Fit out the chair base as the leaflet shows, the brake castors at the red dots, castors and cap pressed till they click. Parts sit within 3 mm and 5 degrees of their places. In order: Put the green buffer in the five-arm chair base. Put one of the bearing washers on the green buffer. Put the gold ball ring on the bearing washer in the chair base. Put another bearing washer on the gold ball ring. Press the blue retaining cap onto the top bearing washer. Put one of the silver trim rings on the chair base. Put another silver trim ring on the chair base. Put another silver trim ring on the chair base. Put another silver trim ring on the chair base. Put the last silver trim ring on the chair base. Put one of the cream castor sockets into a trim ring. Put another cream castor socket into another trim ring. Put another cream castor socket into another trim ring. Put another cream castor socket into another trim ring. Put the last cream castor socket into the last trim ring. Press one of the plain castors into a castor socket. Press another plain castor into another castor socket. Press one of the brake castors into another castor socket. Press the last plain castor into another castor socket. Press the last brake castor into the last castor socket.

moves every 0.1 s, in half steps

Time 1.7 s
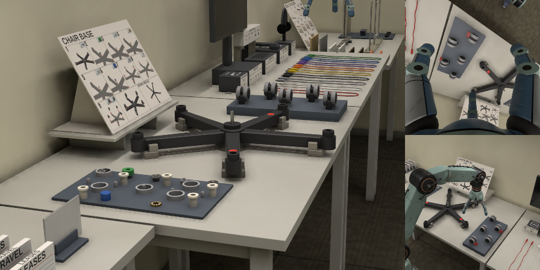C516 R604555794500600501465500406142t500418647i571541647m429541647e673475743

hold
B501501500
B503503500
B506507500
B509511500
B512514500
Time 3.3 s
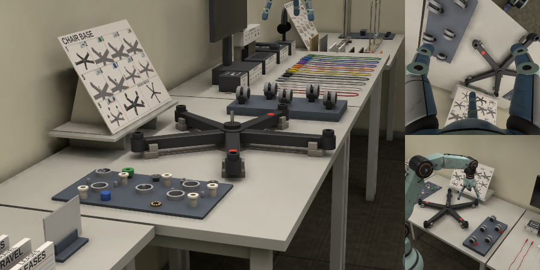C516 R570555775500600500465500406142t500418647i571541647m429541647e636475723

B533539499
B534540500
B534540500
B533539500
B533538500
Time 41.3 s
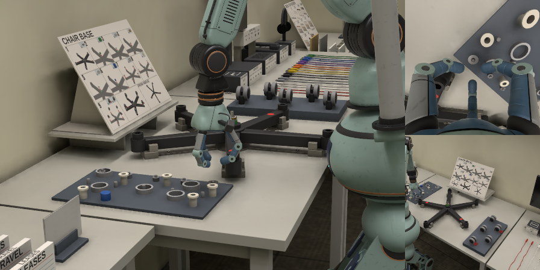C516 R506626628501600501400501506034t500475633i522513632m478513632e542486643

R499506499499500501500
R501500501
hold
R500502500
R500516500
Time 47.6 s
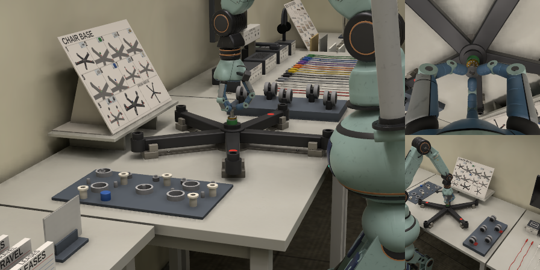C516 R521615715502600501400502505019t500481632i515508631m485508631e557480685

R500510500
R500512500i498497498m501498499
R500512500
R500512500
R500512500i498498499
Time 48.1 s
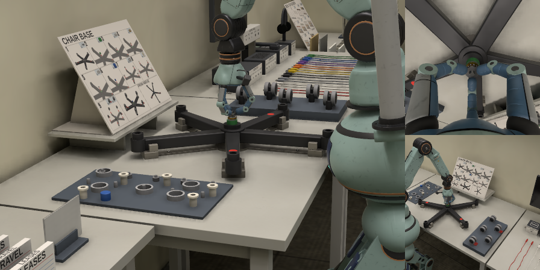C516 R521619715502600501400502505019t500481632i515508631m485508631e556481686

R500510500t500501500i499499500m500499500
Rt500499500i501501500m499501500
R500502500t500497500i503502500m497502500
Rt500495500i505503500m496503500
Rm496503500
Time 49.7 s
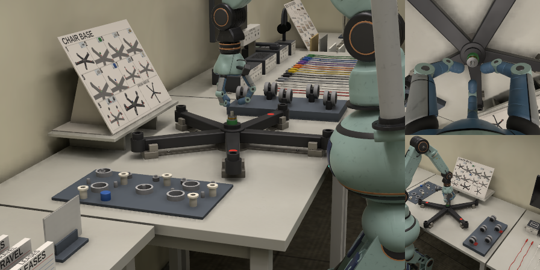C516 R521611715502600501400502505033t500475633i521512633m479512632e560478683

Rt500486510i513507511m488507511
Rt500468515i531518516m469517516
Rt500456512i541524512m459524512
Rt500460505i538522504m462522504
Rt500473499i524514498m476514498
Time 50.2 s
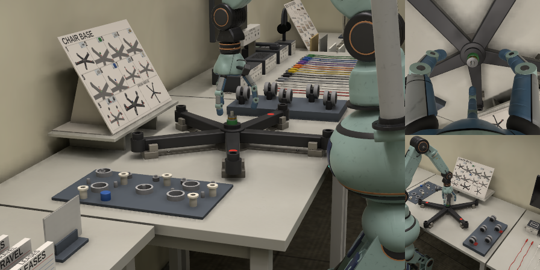C516 R521611715502600501400502505121t500432649i560535649m440535649e560478683

Rt500486498
Rm496502499
hold
R496502496t500512500i490494500m511494500
R492502489t500514500m511494500
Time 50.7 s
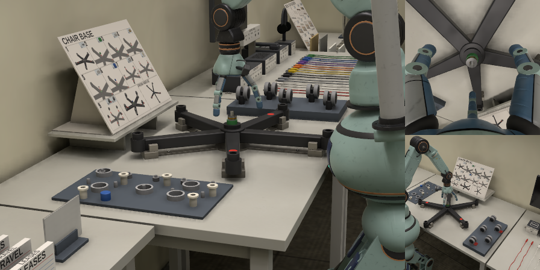C516 R521611715502600501400502505135t500425647i565538647m435538647e560478683

R485504479i490494500m510494500
R476504467t500507499i491495499m509495499
R469506460t500504500i491495500m510494500
R464508452t500505500i491495500m510494500
R461508446499498501500t500505500i490494500m510494500
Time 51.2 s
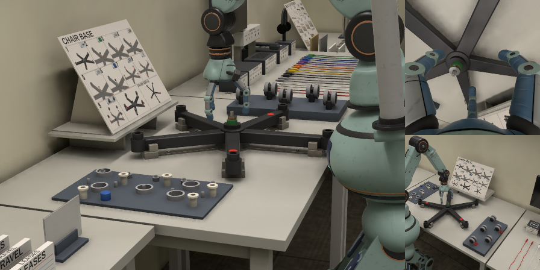C516 R513613704502600501400502505105t500437647i551530647m449529647e556479679

R458508443t500507500i490494500m510494500
R457510445t500508500i490494500m510494500
R457510445t500508500i490494500m510494500
R459508445t500508500i490494500m510494500
R459508445t500508500i490494500m510494500
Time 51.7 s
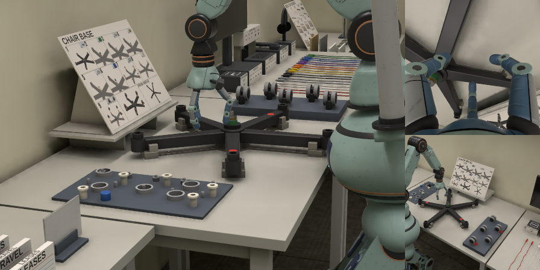C516 R501615689502600501400501505075t500448647i537521647m464521647e549481673

R458510443499498501500t500508500i489494500m510494500
R458510443t500511500i489494500m511494500
R459508445t500512500i489494500m511494500
R457508445t500512500i495497500m505497500
R457508445t500513500i495497500m505497500
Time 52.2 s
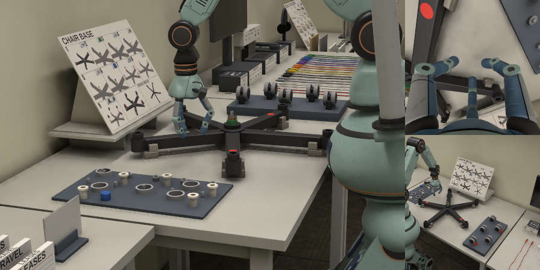C516 R490618674501600501400501504044t500464647i524514647m477514647e543486667

R458510443t500513500
R458510443499498501500t500504499i493496498m506496498
R458510443t500512495i481489491m518489491
R458508443t500506498i493496497m506496497
R457508445t500514496i488493494m512493494
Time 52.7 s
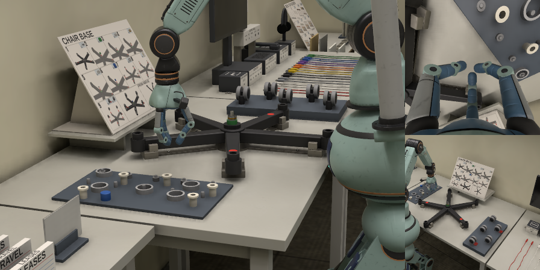C516 R478620658501600500400501503014t500479644i511506642m489506642e536491659

R458510443t500497503i510506505m490506505
R459510445501498501500
R458508443t500493503
R457508445
R457510445499500501500i502501500
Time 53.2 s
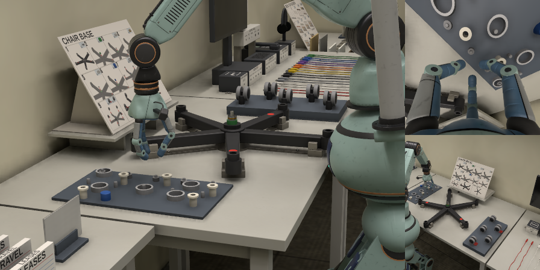C516 R467623643501600501400501502031t500476647i520512647m480511647e529499651

R458510443
R458508443499498501500
R458508443
R458510443
R458510443
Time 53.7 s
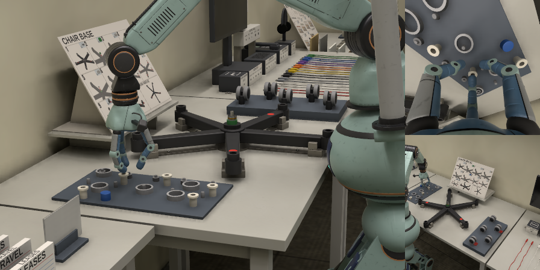C516 R455625627501600501400501501031t500476647i520512646m480511647e524509643

R458510446
R459510447
R464512452499498501500
R469512457
R476512467
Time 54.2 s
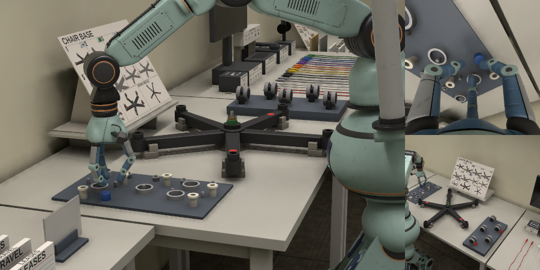C516 R446628614500600500400500500031t500476647i520512646m480511647e519522635

R485512479
R492510489
R496504496
hold
hold
hold
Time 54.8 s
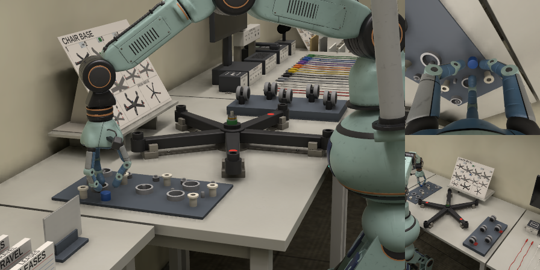C516 R444630612500600500400500500031t500476647i520512646m480511647e518526633

R497514500
R499528499
R499532499
R500526500t500505500i496498500m504498500
R501514501
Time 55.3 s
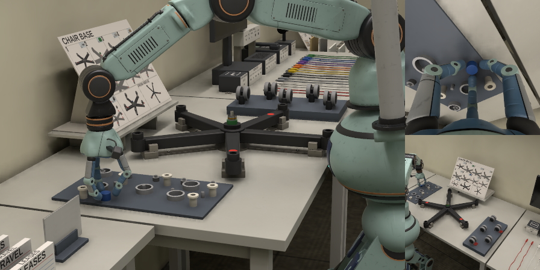C516 R444636612500600500400500500030t500477647i520512646m480511647e517531633

R500506500t500505500i496498500m505498500
R500502500t500505500i496498500m505498500
Rt500505500i496498500m505497500
Rt500499500i496497500m500499500
Rt500508496i490494495m511493494
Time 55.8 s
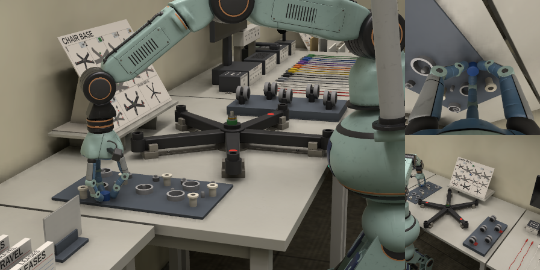C516 R444636612500600500400500500020t500482647i516509647m484509648e517531633

R500498500t500517491i480488487m521487486
R503484503t500521488i477487483m526486482
R508468511t500520489m524487483
R524460533i478488485m524487484
R542464557t500515493i482490489m520489488
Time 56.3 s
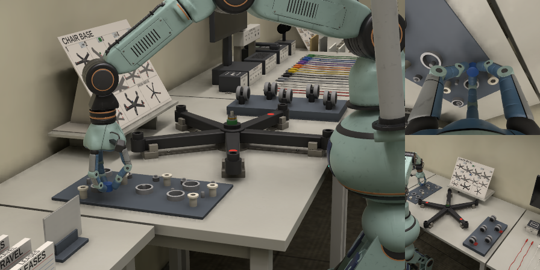C516 R446631615500600500400500500017t500484646i514508645m486508646e519523635

R553468574
R560474584t500517491i479488487m522487486
R564478588t500520489i476487484m525486483
R566480587t500522488i474486482m527484481
R564480588
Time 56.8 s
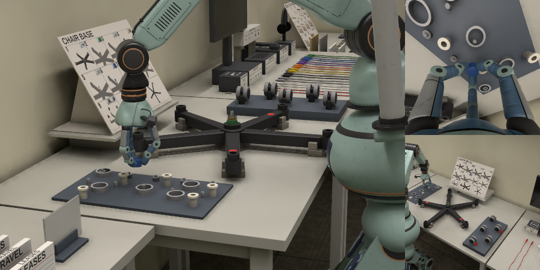C516 R462624637499600500400499500017t500484646i514508645m486508646e527503648

R562480585
R563480587
R563480587
R564482588
R563482587
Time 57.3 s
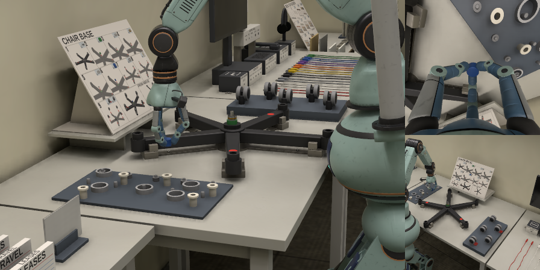C516 R479619661499600500400499500016t500484646i514508645m486508646e537490660

R563480587
R564480585
R563482587
R562482585
R562482585
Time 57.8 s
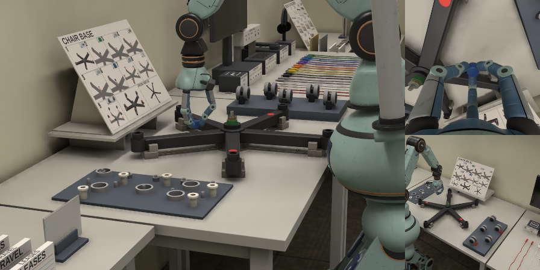C516 R497613684499600500400499500016t500484646i514508645m486508646e548482671

R562480585
R563480587
R563482587
R559486582
R555488575
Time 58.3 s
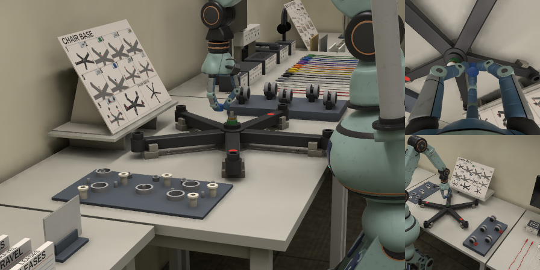C516 R514609708500600500400500500016t500484646i514508645m486508646e559477679

R542494557
R528502537
R513504518t500519489i476488484m524485483
R504502507t500515492i481491489m519488488
hold
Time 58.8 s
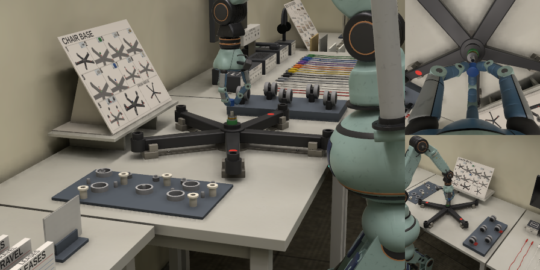C516 R521608717500600500400500500017t500484646i514508645m485508646e562476683

hold
R501508493503500494500
R503516489504500490500
R503516492
R501510496
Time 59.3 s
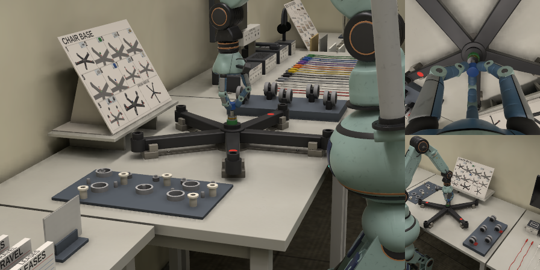C516 R521611715504600502400504500017t500484646i514509646m485508646e560478683

R501506499
R501508499
R500512500
R500512500
Ri482489489m521489488
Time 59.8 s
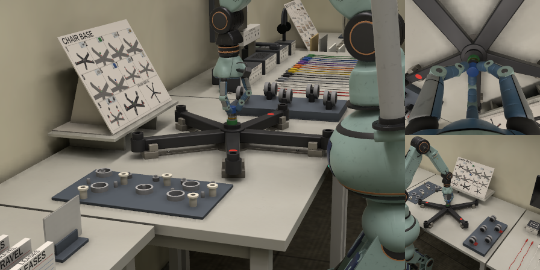C516 R522613715505600502400505500017t500484646i514509646m485508646e558479684

hold
hold
R499506501497500500500
R499512501496500499500
R499514501
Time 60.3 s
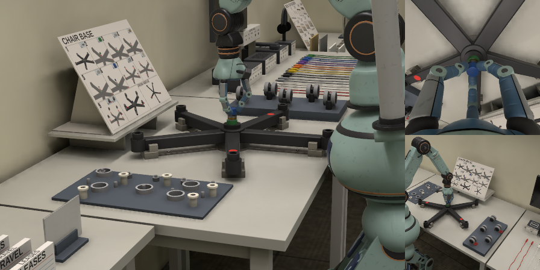C516 R522615715505600501400505500017t500484646i514508646m486509646e557480685

R499514501
R500514500t500518491i478490487m522487486
R499514501t500520489i476488485m524486484
R499516501t500522487i473487482m526485481
R499514501i474486482m527485481
R499508501
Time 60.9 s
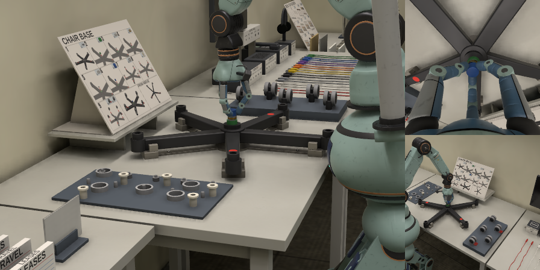C516 R522615715505600500400505500016t500484646i515507645m486508645e556481685

R499502501
R499496501
R499492501
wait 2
Rt500517492i479489487m521488487
Rt500506497i492496496m508495496
Rt500499500i501500500m499500500
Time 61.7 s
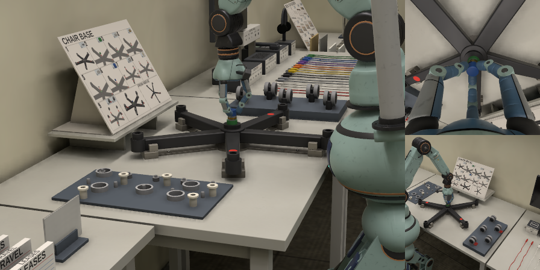C516 R522615715505600500400505500018t500483646i515508646m486508646e557480685

R500494500t500497500i503502500m497502500
Rt500496500i503502500m496502500
Rt500497499
R500500500
Rt500499500i501501500m498501500
R500498500t500494501i505504500m494504500
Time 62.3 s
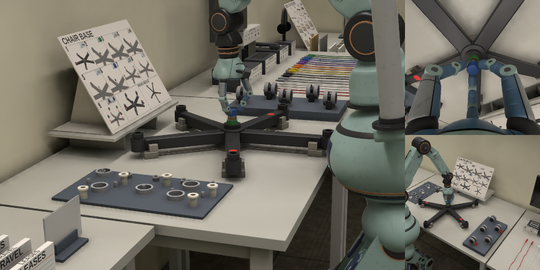C516 R521614715505600500400505500027t500478646i519510646m482511646e557480685

R500482500t500489501i509506500m490506500
R499466499
R490462487500502500500
R476468473500506500500i503502500
R454484453500510500500
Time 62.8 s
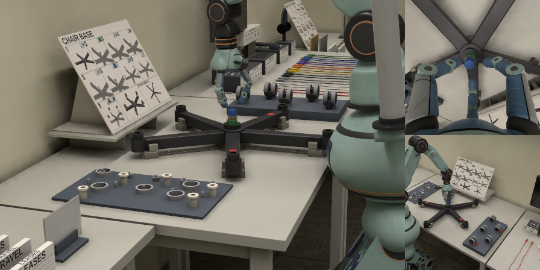C516 R519607712505600500400505502048t500467647i528515646m472516646e561476680

R438502437499512501500
R431512427499512501500
R428516424501514501500
R427520423501514501500
R426520422500514503500
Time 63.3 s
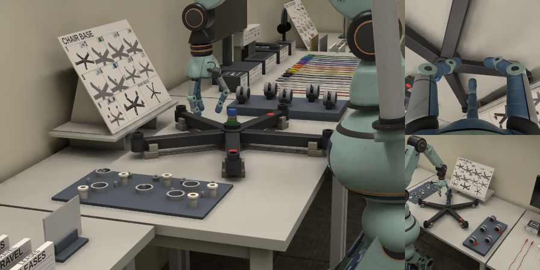C516 R501609693505600501401504515049t500467647i528516646m472516646e551480674

R427520423499514504500
R427520423500514503500
R427520423499514501500
R426520424499514501500
R426520424500514503500
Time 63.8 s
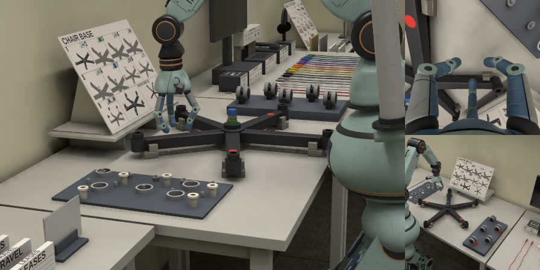C516 R481615673504600500404503528049t500467647i528516646m472516646e539489665

R427522423500514503500
R428520424499514504500
R427520423499514504500
R427520423500514503500
R427520426500514503500
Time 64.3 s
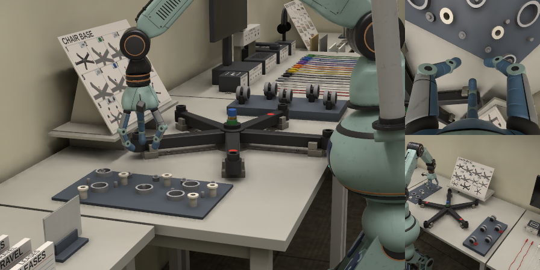C516 R461620652502600501408502540049t500467647i528516646m472516646e527502655

R426520424500514503500
R428522424500514503500
R433522429500514503500
R437522436499512504500
R452522452499508504500
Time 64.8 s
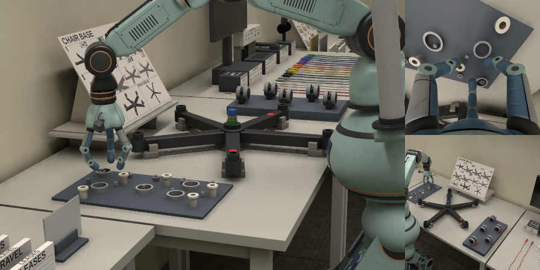C516 R442626632501600501414500552049t500467647i528516646m472516646e518522644

R469520469499506501500
R486510486
R496504496
hold
hold
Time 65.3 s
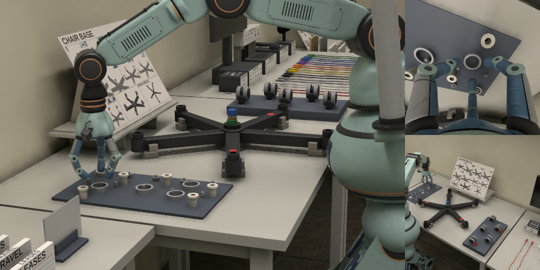C516 R438629628500600500416500554049t500467647i528516646m472516646e516529641

R499518501
R500536503
R500540503
R500530500t500505500i496498500m503498500
R500518500
